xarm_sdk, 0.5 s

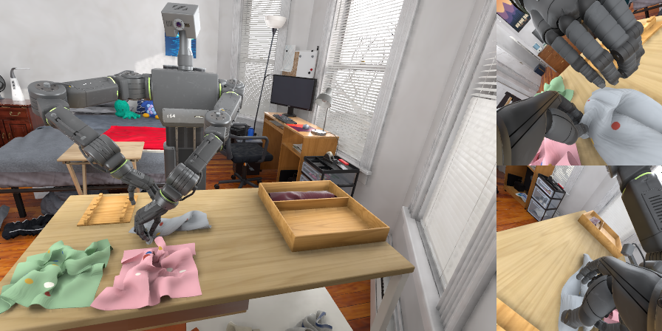R 481 -141 74, 0 0 -100, 0 100 0, 54, tips 12 6 104, 18 72 105, 3 73 105, -10 73 102, -23 74 92. L 584 -120 25, 1 0 -100, 0 100 0, 0, tips 14 -36 103, 18 -49 106, 5 -46 105, -11 -41 103, -23 -42 92. Base. Camera 1227 -29 499, -89 26 -37, 25 96 8
right.set_servo_cartesian([481.0, -141.0, 73.8, 180.0, -0.1, -180.0])
right.set_gripper_position(570)
right.move_thumb(12.5, 6.0, 104.1)
right.move_index(18.1, 72.4, 105.1)
right.move_middle(3.5, 73.0, 105.2)
right.move_ring(-10.4, 72.9, 102.4)
right.move_little(-23.3, 74.4, 91.5)
left.set_servo_cartesian([584.5, -120.0, 24.9, 179.8, 0.4, 179.8])
left.set_gripper_position(0)
left.move_thumb(14.5, -36.3, 103.0)
left.move_index(17.5, -48.6, 105.9)
left.move_middle(4.6, -46.3, 105.2)
left.move_ring(-10.8, -41.5, 102.7)
left.move_little(-23.2, -42.3, 92.0)
base.move(0.0, 0.0, 0.0)

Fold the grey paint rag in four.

right.set_servo_cartesian([480.9, -143.5, 70.0, 180.1, 0.0, -180.0])
right.set_gripper_position(575)
right.move_thumb(12.3, 5.8, 104.1)
right.move_index(18.6, 71.9, 105.1)
right.move_middle(3.8, 73.1, 105.1)
right.move_ring(-10.7, 73.0, 102.2)
right.move_little(-23.3, 74.5, 91.5)
left.set_servo_cartesian([581.9, -121.2, 21.1, 179.7, 0.2, 180.3])
left.move_thumb(18.9, -70.3, 80.6)
left.move_index(16.4, -24.7, 94.3)
left.move_middle(4.5, -35.2, 98.8)
left.move_ring(-10.5, -41.3, 102.2)
left.move_little(-23.2, -42.2, 92.0)
base.move(0.0, -0.2, 0.0)
